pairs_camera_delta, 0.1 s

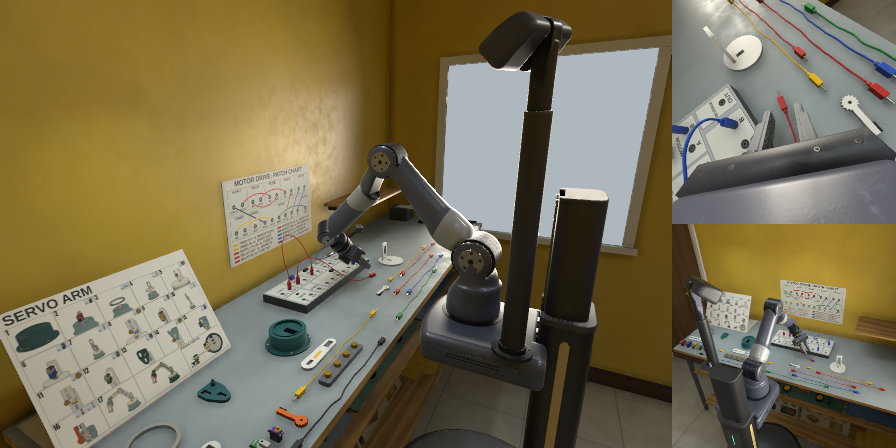R 106 151 1437, 60 54 58, 58 21 -79, 30. Base. Camera 606, -3 -96 -27

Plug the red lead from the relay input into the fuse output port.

position x=+12 y=+13 z=+14 rotation rx=+3.1 ry=-5.0 rz=-5.4 | base forward=+0 left=+0 turn_left=+0.0
